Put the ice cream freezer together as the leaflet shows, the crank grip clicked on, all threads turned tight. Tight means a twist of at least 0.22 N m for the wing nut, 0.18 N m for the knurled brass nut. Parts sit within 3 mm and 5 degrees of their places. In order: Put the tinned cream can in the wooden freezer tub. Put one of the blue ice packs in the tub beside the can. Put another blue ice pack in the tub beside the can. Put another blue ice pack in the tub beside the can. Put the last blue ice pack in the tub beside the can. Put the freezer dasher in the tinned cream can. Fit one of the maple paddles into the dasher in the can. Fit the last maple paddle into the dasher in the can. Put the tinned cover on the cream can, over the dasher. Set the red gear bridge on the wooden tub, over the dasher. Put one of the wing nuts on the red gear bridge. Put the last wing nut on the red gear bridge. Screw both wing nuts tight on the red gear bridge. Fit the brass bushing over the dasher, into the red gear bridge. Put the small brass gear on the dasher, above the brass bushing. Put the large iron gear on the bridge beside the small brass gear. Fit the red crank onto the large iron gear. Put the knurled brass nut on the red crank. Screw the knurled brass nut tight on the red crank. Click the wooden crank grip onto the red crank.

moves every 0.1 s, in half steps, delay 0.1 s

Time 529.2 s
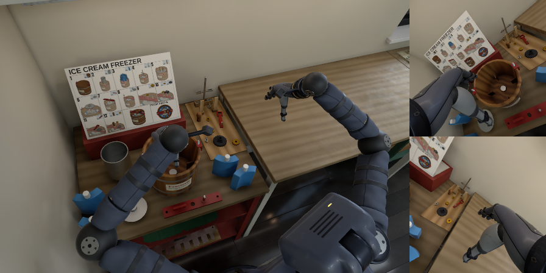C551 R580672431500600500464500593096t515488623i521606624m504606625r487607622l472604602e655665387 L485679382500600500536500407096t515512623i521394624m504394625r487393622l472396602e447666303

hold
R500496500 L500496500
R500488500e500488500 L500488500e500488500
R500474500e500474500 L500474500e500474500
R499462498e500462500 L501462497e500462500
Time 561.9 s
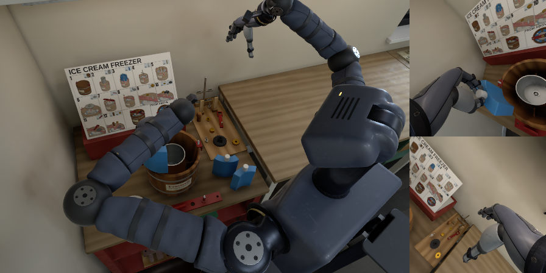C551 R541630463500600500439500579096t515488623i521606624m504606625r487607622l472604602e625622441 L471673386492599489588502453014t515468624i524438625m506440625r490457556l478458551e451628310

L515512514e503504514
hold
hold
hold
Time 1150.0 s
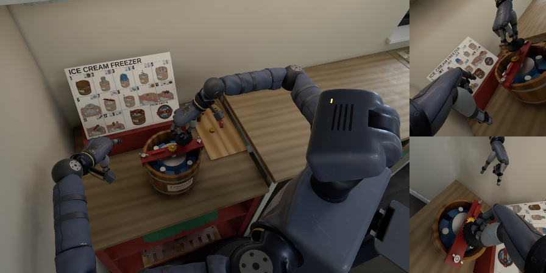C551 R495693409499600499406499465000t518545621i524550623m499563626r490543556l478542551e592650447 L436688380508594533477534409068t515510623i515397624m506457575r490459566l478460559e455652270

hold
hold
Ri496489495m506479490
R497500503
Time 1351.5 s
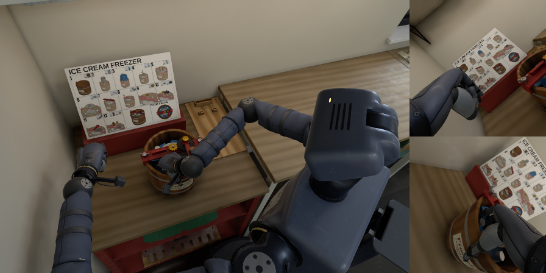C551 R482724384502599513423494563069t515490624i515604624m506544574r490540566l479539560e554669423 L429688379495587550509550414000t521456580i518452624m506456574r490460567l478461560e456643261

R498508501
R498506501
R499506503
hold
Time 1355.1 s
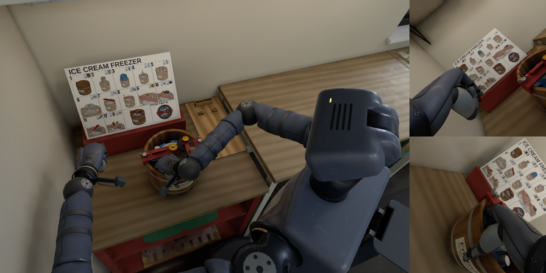C551 R479726384500599513423492563066t515489623i515597626m506544574r490540566l479539560e553670421 L429688379495587550509550414000t521456580i518452624m506456574r490460567l478461560e456643260

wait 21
Ri501492501
hold
hold
hold
R504510499
hold
hold
hold
hold
hold
hold
hold
hold
Ri502492502
hold
hold
hold
hold
hold
hold
hold
hold
R502508499
hold
R502506499
hold
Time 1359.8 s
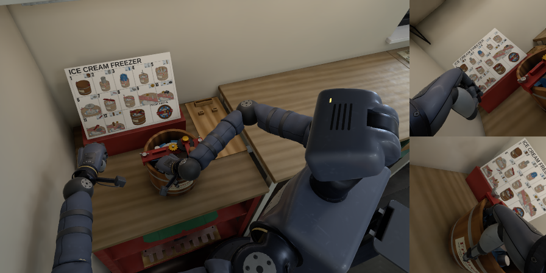C551 R479726384500599513423492563066t515489623i516597626m506544574r490540566l479539560e553670421 L429688379495587550509550414000t521456580i518452624m506456574r490460567l478461560e456643260

R502504499i501493501
hold
R502502499
hold
R500502500
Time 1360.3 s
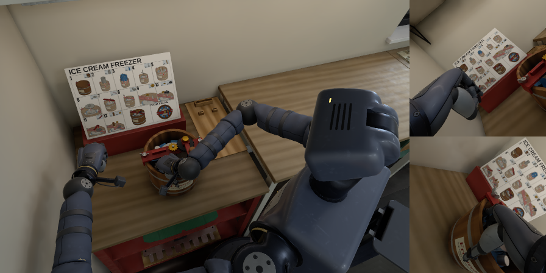C551 R479725384501599513423492563065t515489623i516595626m506544574r490540566l479539560e553670421 L429688379495587550509550414000t521456580i518452624m506456574r490460567l478461560e456643260

R500500500i500495501
hold
R501498497
R502496499
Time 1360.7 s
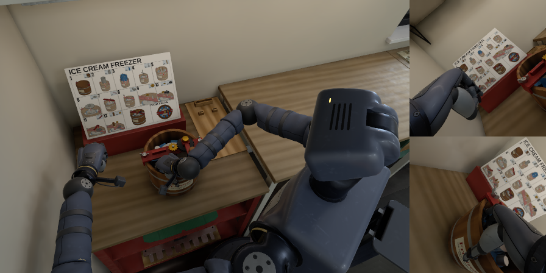C551 R479725384501599513423493563064t515489623i516593627m506544574r490540566l479539560e553670421 L429688379495587550509550414000t521456580i518452624m506456574r490460567l478461560e456643260

R500494500i500498500
R503488497i500507499
R506480494i499512498
R508474491i499512497e495482504
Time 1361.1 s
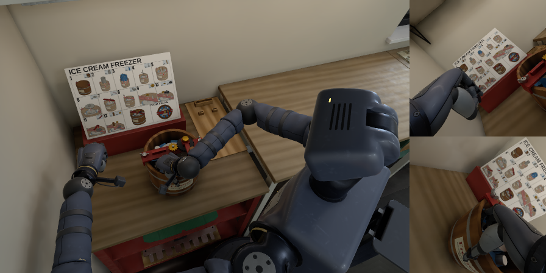C551 R479724383502599512423494563064t515489623i516592627m506544574r490540566l479539560e552669421 L429688379495587550509550414000t521456580i518452624m506456574r490460567l478461560e456643260

R508470493
R507468496i500503499
R506472500
R503482501
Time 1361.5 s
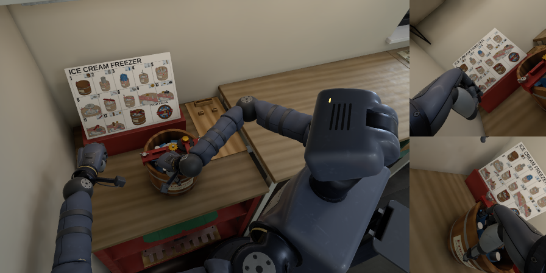C551 R481717382502599512423494563070t515489623i515604624m506544574r490540566l479539560e552666422 L429688379495587550509550414000t521456580i518452624m506456574r490460567l478461560e456643260

hold
hold
hold
R503500501
hold
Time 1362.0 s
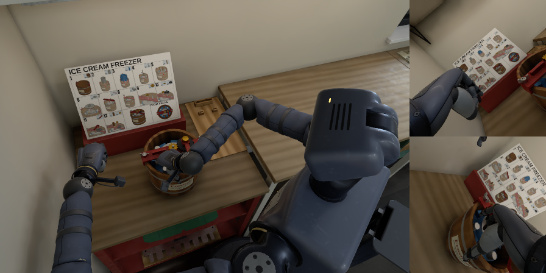C551 R481715382502599512423494563069t515489623i515604624m506544574r490540566l479539560e552665422 L429688379495587550509550414000t521456580i518452624m506456574r490460567l478461560e456643260

hold
R500500500
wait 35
Lt500500507i499491502
Lt498507528i497477504
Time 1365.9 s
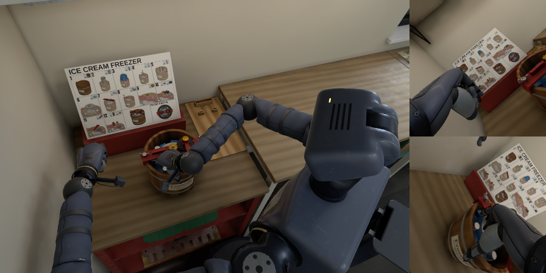C551 R481715382502599512423494563069t515489623i515604624m506544574r490540566l479539560e552665422 L429688379495587550509550414000t521456580i518452625m506456574r490460567l478461560e456643260

Lt495531542i497456502
Lt494553534i498454499
Lt496548516i500461495l501500500
Lt499526501
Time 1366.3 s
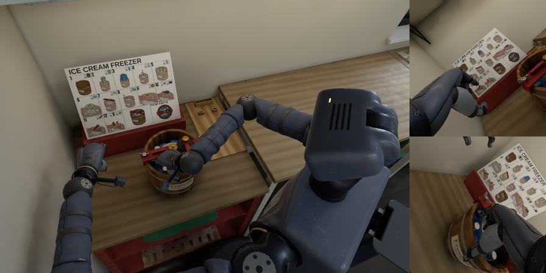C551 R481715382502599512423494563069t515489623i515604624m506544574r490540566l479539560e552665422 L429688379495587550509550414045t516494625i515411628m506456574r490460567l478461560e456643260

Lt500510498
hold
hold
hold
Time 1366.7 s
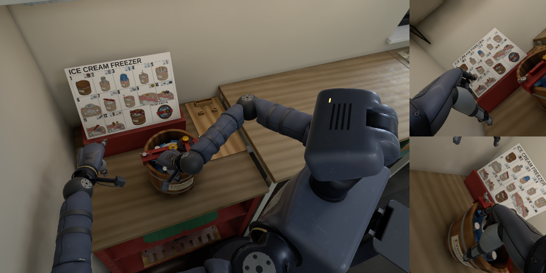C551 R481715382502599512423494563069t515489623i515604624m506544574r490540566l479539560e552665422 L429688379495587550509550414069t515511623i515398625m506456574r490460566l479461560e456643260

hold
hold
R500474500 L520504502492510503500t500498500i500498499
R501446502498502501500 L537510504483520506500
R498422507496504501500 L546510506479524507500
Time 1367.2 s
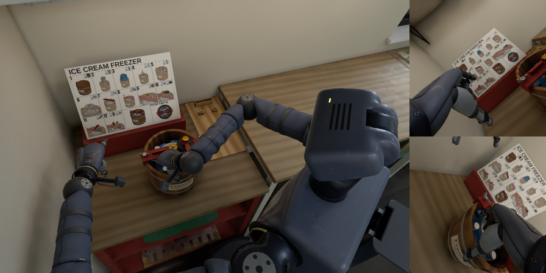C551 R481713382502599512423494563069t515489623i515604624m506544574r490540566l479539560e552664423 L430689379496588548506548412069t515512623i515398625m506456574r491460566l479461560e456643261

R498412518494504502500e501454516 L548510505477526508500
R493424547494504502500 L550512504477526508500i500496499
R488448576494504502500 L550512504477526508500
R485476594494504500500 L551514506477526508500e496474533
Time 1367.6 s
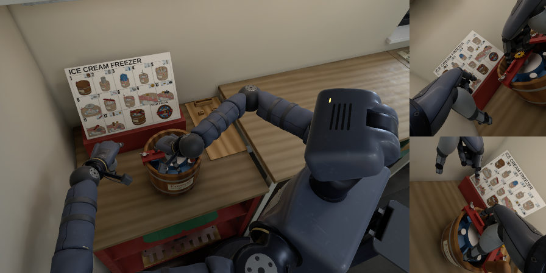C551 R480696387501600509425495566069t515489623i515604624m506544574r490540566l479539560e553656426 L440692379498594534487533407067t515510623i515400625m506456574r491460566l479461560e455638266

R483496601494502502500 L549512509477526508500
R482510603496502501500 L549512507478526510500
R483520601496504501500 L550512504480526511500
R484528596494504502500e535504522 L549512502481528513500
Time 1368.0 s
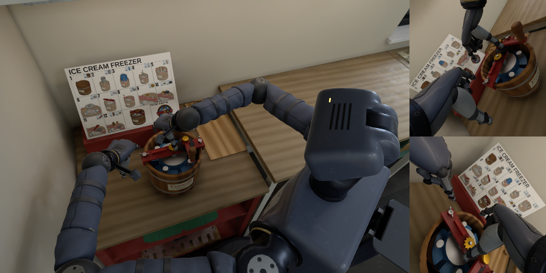C551 R477694408501600505426497567069t515489623i515604624m506544574r490540566l479539560e562655434 L451695380497598518467516407068t515510623i515396624m506456574r491460566l479461560e454634273

R483534594495504504500 L549514502482528515500
R483536594497504503500 L550512504484526516500
R486540589497504503500 L552512504484526516500
R490540565 L549512502484526516500e506472542
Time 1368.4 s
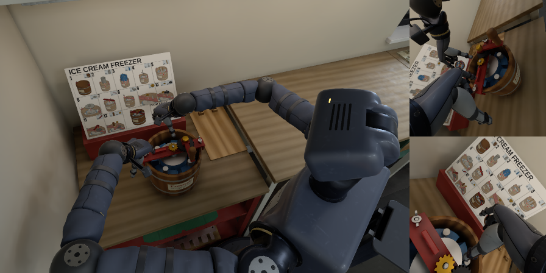C551 R473701428500600501428499570069t515489623i515604624m506544574r490540566l479539560e568657437 L462698380489599506448499415069t515510623i515396624m506456574r491460566l479461560e454630281

R495538535 L549514502484528516500
R496522514 L549514502484528516500
R499508503500502500500 L549514500484526516500
L536520501489518512500
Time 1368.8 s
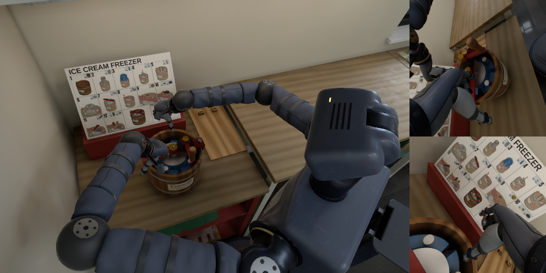C551 R471709438499600500429499570069t515489623i515604624m506544574r490540566l479539560e569660437 L472701380477597498433483428069t515510623i515396624m506456574r491460566l479461560e456625291

R502498499500500500500 L522526501494510506500
L509518501
R499500498 L502506499500502500500
hold
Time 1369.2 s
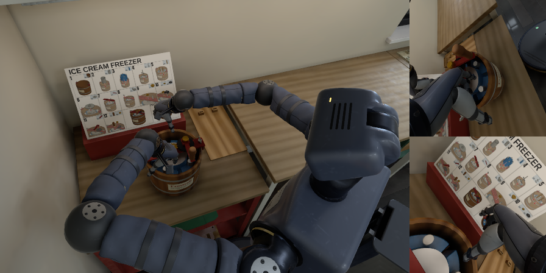C551 R472709438499600500429499571069t515489623i515604624m506544574r490540566l479539560e569660437 L477705380471595495428474436069t515510623i515396624m506456574r491460566l479461560e457625297

hold
hold
hold
hold
L500500500
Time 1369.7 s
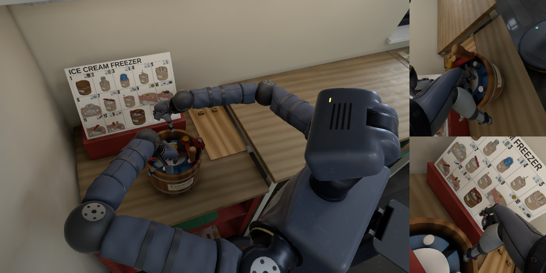C551 R471709438499600500429499571069t515489623i515604624m506544574r490540566l479539560e569660437 L477705380471596495427475436069t515510623i515396624m506456574r491460566l479461560e457625297

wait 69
L500502500
L500516500
L501530497498500501500
L501536497e501508508
L500536500
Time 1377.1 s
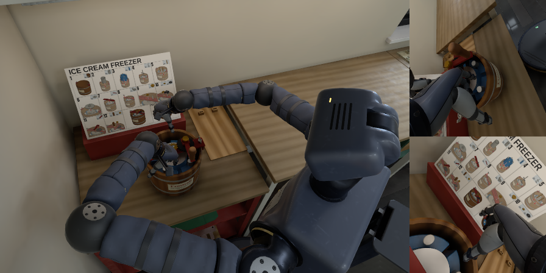C551 R471709438499600500429499571069t515489623i515604624m506544574r490540566l479539560e569660437 L477708380471596495427474436069t515510623i515396624m506456574r491460566l479461560e457626298

L500536500
L499536498
L500532500
L500528500
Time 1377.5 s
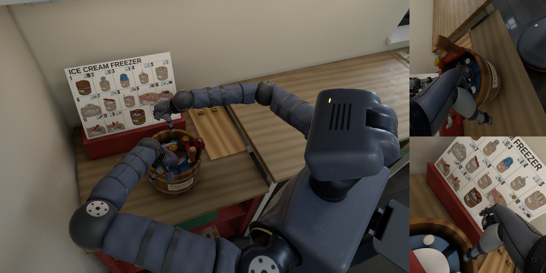C551 R471709438499600500429499571069t515489623i515604624m506544574r490540566l479539560e569660437 L477716380471595494428474436069t515510623i515396624m506456574r491460566l479461560e457630300

L500520500
L500514500
L500510500
L500508500
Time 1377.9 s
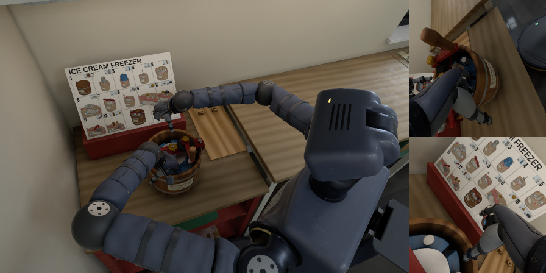C551 R471709438499600500429499571069t515489623i515604624m506544574r490540566l479539560e569660437 L477721380471595494427474436069t515510623i515396624m506456574r491460566l479461560e456633301

L499510498
L499512498
hold
hold
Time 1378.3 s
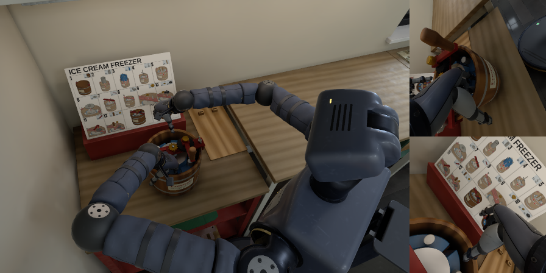C551 R472709437499600500429499571069t515489623i515604624m506544574r490540566l479539560e569660437 L477721380472596496427476436068t515510623i514397624m506456574r491460566l479461560e456634300

L497510499497500503500
L496510499
L495510497
L495510497i501500500
L493510498
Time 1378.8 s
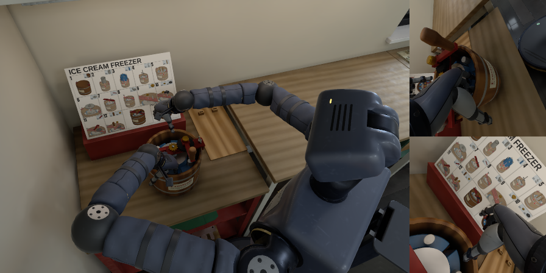C551 R472709437499600500429499571069t515489623i515604624m506544574r490540566l479539560e569660437 L477721380472596496427476436069t515510623i515395624m506456574r491460566l479461560e456634300

L493510498i501500500
L492510496i501500500
L492510496
Li501501501
